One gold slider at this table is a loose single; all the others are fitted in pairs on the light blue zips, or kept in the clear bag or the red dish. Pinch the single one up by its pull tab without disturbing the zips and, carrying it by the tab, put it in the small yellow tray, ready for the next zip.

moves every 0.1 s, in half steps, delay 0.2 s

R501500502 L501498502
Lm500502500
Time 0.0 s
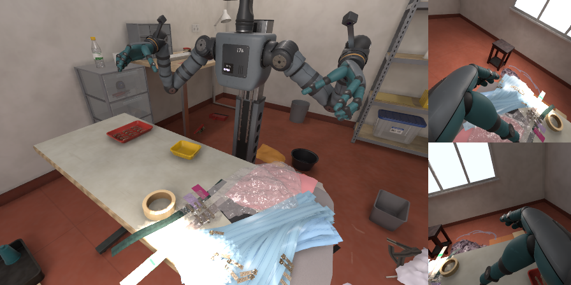C532 R432539435522559422412477458096t515488623i521606624m504606625r487607622l472604602e444578511 L567543365420557481474496596096t515512623i521394624m504394625r487393622l472396602e619569433

Li498500500m500519499r500511501l500502501
Li496500500m500544485r500542494l502524507
Li495500500m502554462r502563467l506554496
L499500503m502539457r503549448l507560468
Li498500500m502516470l505537455
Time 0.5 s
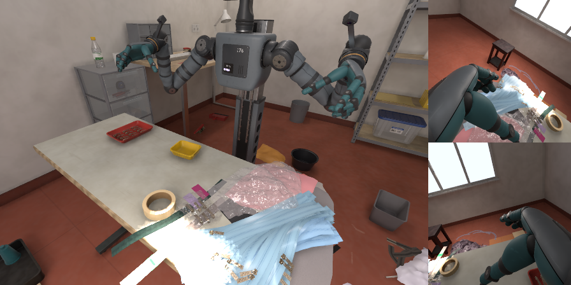C532 R432539435522559422412477458096t515488623i521606624m504606625r487607622l472604602e444578511 L567543365420557481474496596080t515512623i517394624m504440608r488439612l474425609e620569433

Ll501510466
Lm500501494
Li500501500m500500496r500499495l500499494
L494506496499502498500t500494501i500506501
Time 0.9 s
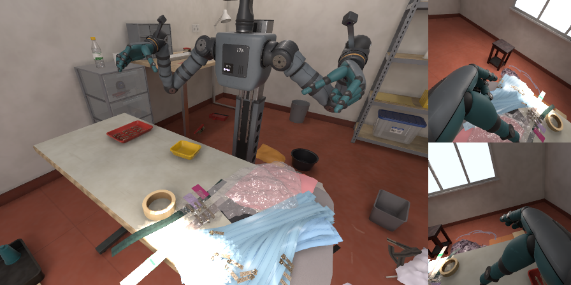C532 R432539435522559422412477458096t515488623i521606624m504606625r487607622l472604602e444578511 L567543365420557481474496596072t515512623i515395624m506456578r490460571l479462564e619569433

L480518488498504496500t500489501i500511501
L468532476499506494500t500488501i500514498
L456540466500508491500t500489499i500514492
L447546457499512489500t500489493i500514484
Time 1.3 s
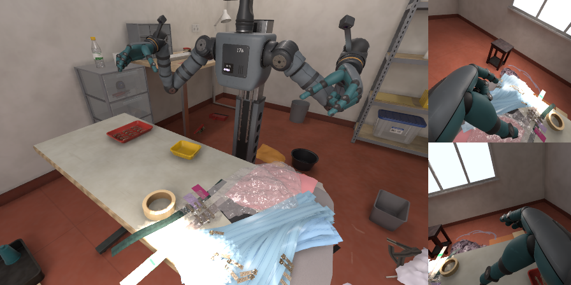C532 R432539435522559422412477458096t515488623i521606624m504606625r487607622l472604602e444578511 L563547362421559483476497597055t515502624i515407625m506456575r490459566l479461560e619568432

L439552450497514490500t500487485i501511486
L434556446496514488500t500490484i501510491
L432554445498514487500t501492489i501510497
L441546451498514487500t501489496i501510500
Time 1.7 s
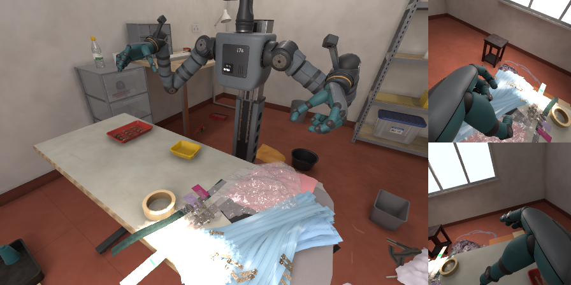C532 R432539435522559422412477458096t515488623i521606624m504606625r487607622l472604602e444578511 L551557353424565489485499599032t516487614i516423609m506456575r490459566l479461560e620565427

L455536460497510490500t501490499i501512501e501434453
L463528467496508493500t501490499i501505500e494442458
R500498504 L467526470498508492500t501493500i501506500e482468460
L468528467498508492500t501494500e462512461
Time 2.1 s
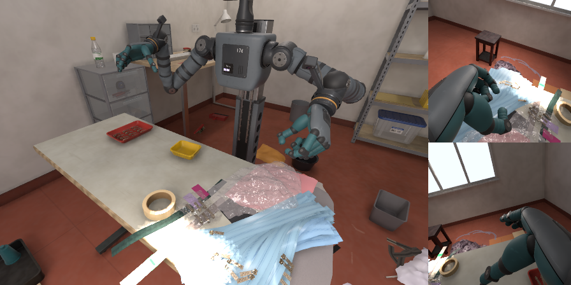C532 R432539434522559422412477458096t515488623i521606624m504606625r487607622l472604602e444578511 L539567342430571496495501600014t517475607i518436608m506456574r490459566l479461560e619553416

L464530465497510490500t500497500i500502499e443548464
L458530465497512490500t500498498i501507497m500500498r500500498l500499499e434550464
L449538461496514488500t500499500i500501500m501500500r500501500l500499500
L440548452496518484500t500499499i500502500m500500501
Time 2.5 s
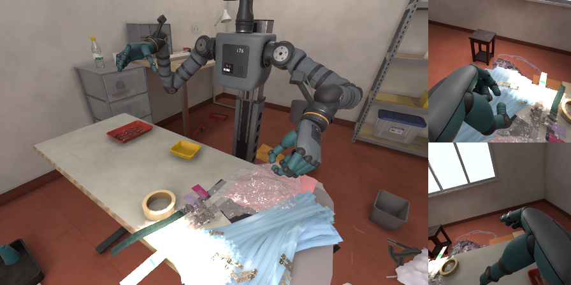C532 R432539435522559422412477458096t515488623i521606624m504606625r487607622l472604602e444578511 L530575334436576501504502600004t517468606i518441607m506456574r490459566l478461559e608556405

L433556451497522481500t501493497i501504498m500500498r500500498l501500498
L433562456496524479500t500499500i500498500m499500500r500499500l501500500
L443560471496522479500m500500501r500500501
L456554484495518482500i499496502
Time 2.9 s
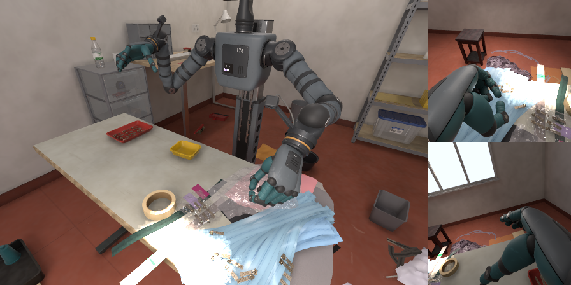C532 R432539435522559422412477458096t515488623i521606624m504606625r487607622l472604602e444578511 L517588323448585510521501598000t518464604i519444606m506456573r490460564l479461558e587561396

L470544493495514487500
L479534499497512490500
L490520503498508492500
L497508504
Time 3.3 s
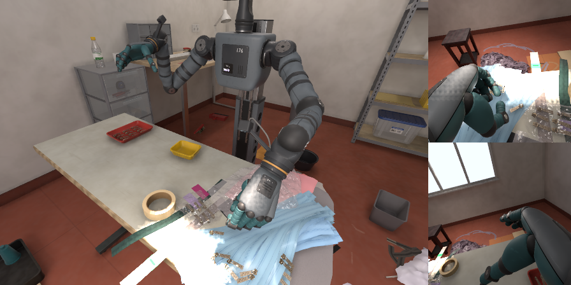C532 R432539435522559422412477458096t515488623i521606624m504606625r487607622l472604602e444578511 L509599321459590514534500594002t518466606i518440608m506456574r490460566l479460559e574561393

hold
hold
hold
hold
hold
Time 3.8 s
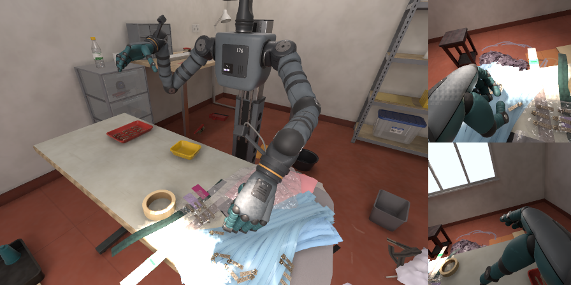C532 R432539435522559422412477458096t515488623i521606624m504606625r487607622l472604602e444578511 L509600321461591515535500594003t518466606i518440608m506456574r490460566l479460559e573561393

L502496504
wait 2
L500502504500498500500
L493514508499492498500
L484528513498486496500
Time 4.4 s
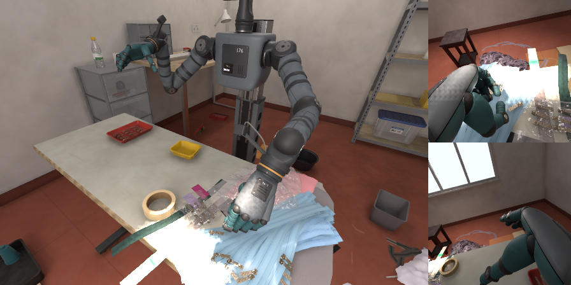C532 R432539435522559422412477458096t515488623i521606624m504606625r487607622l472604602e444578511 L509600321461591514534500594003t518466606i518440608m506456574r490460566l479460559e574561393

L480540517499482494500
L480548517498480492500
L482542514497486495500
L488532511498492496500
